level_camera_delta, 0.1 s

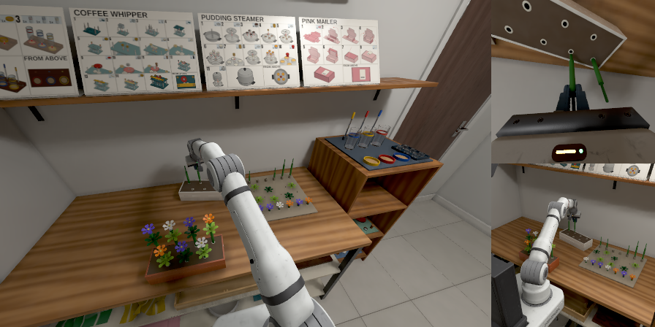R -292 571 800, -24 87 44, -88 0 -48, 10. Base. Camera 765, 0 56 83, 100 0 0

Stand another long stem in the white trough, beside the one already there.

R501502499500500500490 B500500500
